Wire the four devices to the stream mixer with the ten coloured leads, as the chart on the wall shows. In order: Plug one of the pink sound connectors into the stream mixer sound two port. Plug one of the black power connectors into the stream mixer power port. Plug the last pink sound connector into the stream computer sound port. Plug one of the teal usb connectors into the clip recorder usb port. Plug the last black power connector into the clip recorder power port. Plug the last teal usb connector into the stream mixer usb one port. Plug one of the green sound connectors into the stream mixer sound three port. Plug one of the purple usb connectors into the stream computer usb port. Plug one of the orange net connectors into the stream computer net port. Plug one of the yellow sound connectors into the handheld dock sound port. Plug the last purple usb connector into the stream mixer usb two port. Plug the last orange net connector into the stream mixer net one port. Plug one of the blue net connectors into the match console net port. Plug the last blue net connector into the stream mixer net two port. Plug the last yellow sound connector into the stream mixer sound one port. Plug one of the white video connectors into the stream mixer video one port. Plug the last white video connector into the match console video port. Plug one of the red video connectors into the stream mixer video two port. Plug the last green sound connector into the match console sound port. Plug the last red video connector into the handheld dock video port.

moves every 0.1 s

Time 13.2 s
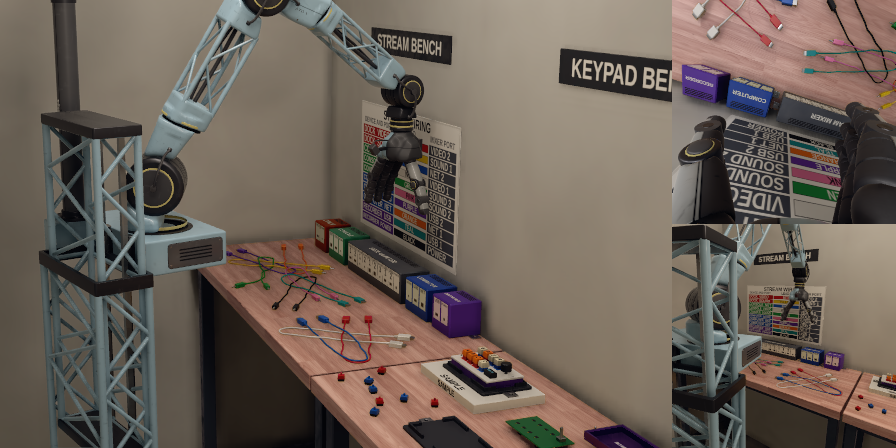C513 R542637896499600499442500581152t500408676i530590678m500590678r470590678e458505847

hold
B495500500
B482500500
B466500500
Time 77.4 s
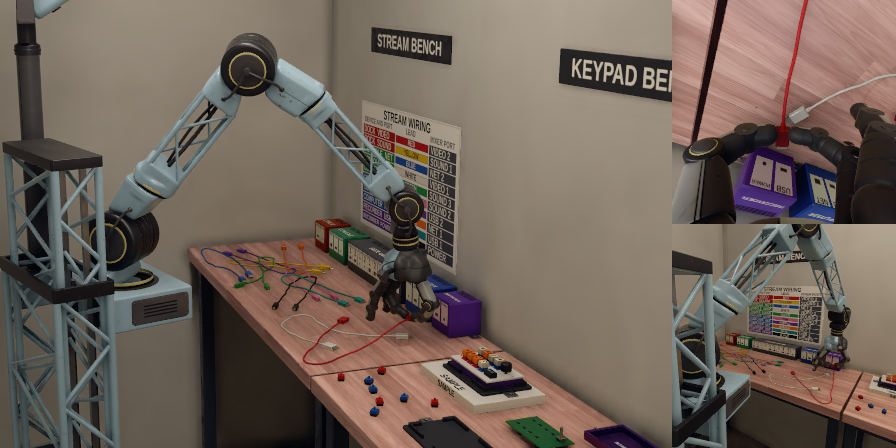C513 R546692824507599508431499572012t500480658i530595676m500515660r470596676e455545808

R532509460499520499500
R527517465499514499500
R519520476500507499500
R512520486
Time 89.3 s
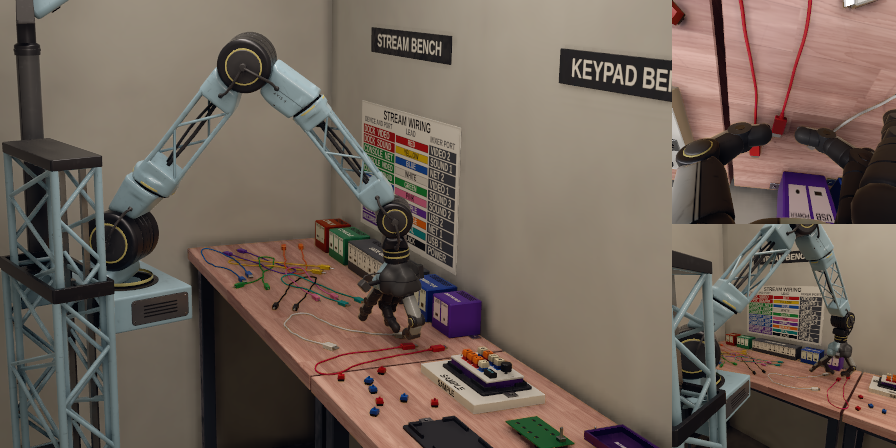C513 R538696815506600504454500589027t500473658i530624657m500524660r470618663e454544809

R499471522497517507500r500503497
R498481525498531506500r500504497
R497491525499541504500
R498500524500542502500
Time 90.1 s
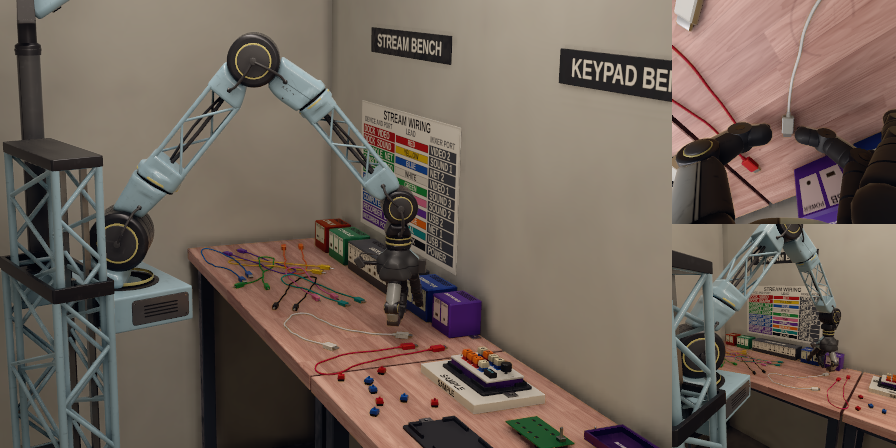C513 R537697832500600500525500597027t500473658i530624657m500524660r470622659e455544829

R499508504r500503497
Rr500503497
hold
Rr500505496
hold
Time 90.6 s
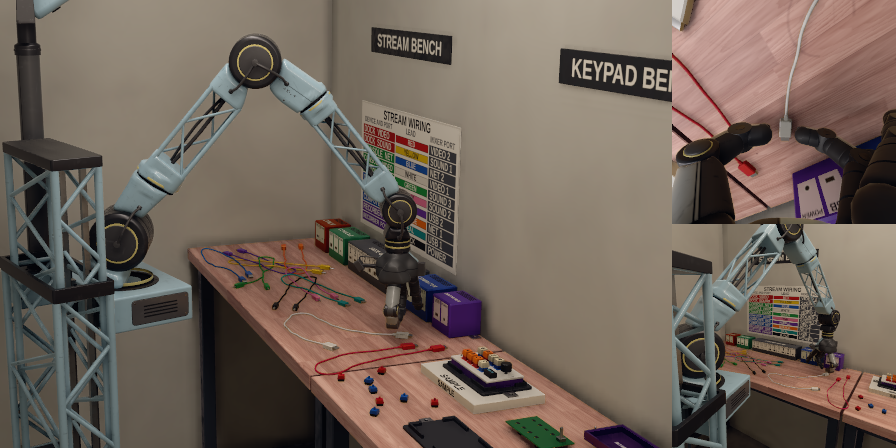C513 R537698833500600500525500597027t500473658i530624657m500524660r470622660e456545830

Rr500503497
hold
hold
R500502500501500499500
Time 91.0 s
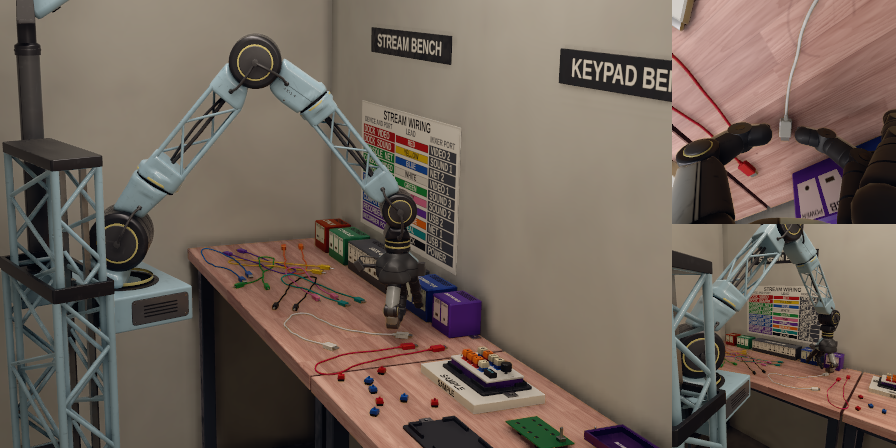C513 R537698833500600500525500597027t500473658i530624657m500524660r470625657e456545830

R500504500502500497500
R500506501502500495500
R501507502503499493500
R501508502503499493500
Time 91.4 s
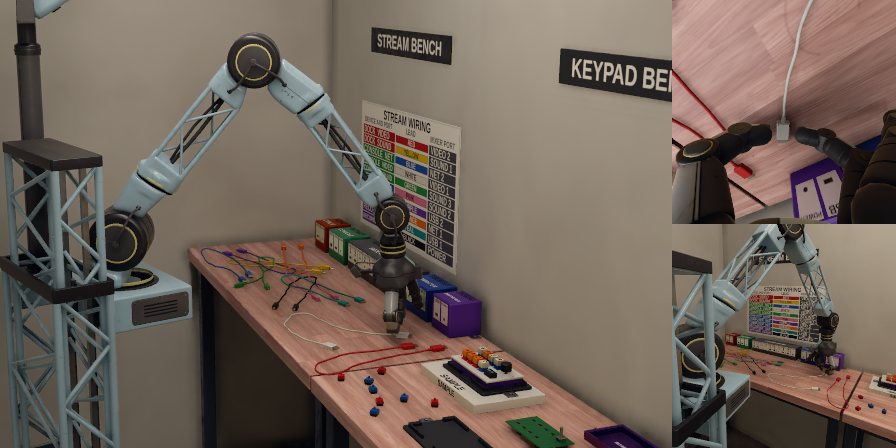C513 R537701834508600503524495597027t500473658i530624657m500524660r470625657e456544828

R501508499503500494500
R500509500
R500510500
R500507501
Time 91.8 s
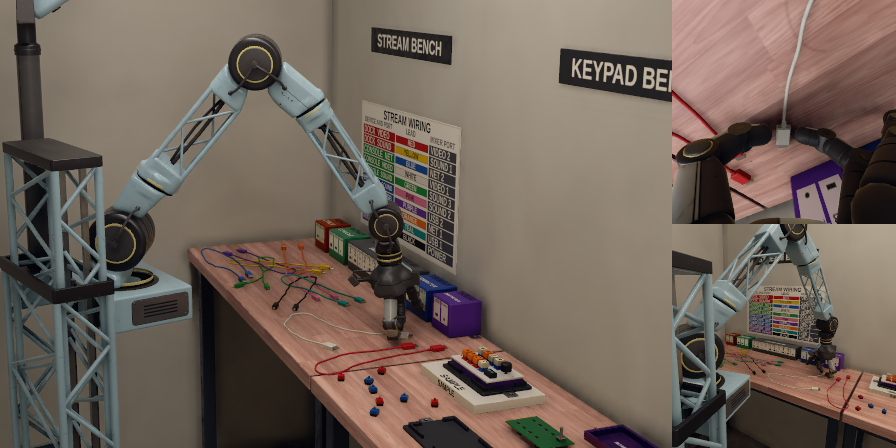C513 R538704834512599505524492597027t500473658i530624657m500524660r470625657e457545825

hold
R500500500
Rt500502500m500498500
Rt500505500m500495500
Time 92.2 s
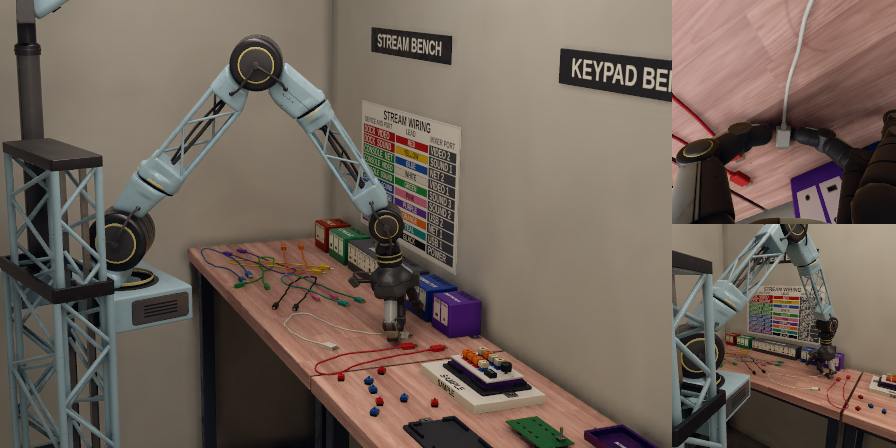C513 R538705834512599505524492597026t500474658i530624657m500523660r470625657e457545825

Rt500505500m500495500
Rt500504500m500495500
Rt500503500m500495500
Rt500503500m500495500
